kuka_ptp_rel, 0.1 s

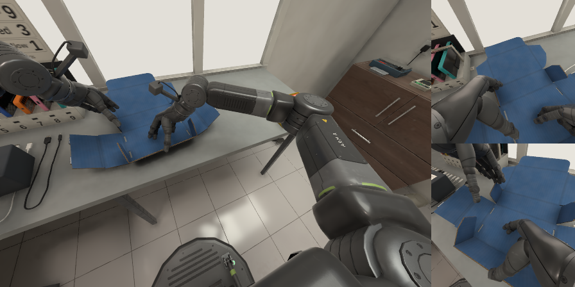R joints 95 36 -84 96 92 -57 55, 530 -14 40, -44 46 -77, 89 31 -32, 96, tips 16 -7 123, 24 106 124, 6 102 126, -10 40 66, -21 39 60. L joints 118 35 -103 87 89 -55 73, 634 92 103, -14 -44 -89, -97 -13 21, 96, tips 15 12 123, 21 -106 124, 4 -106 125, -13 -107 122, -29 -105 102. Torso joints 140. Base. Head -24 40. Camera 184 -35 446, 53 -31 -79, -40 -91 9

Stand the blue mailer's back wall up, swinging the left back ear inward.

R: SET_thumb({thumb_x -0.1, thumb_y -2.1, thumb_z 0.0})
R: SET_middle({middle_x 0.0, middle_y 1.1, middle_z -0.4})
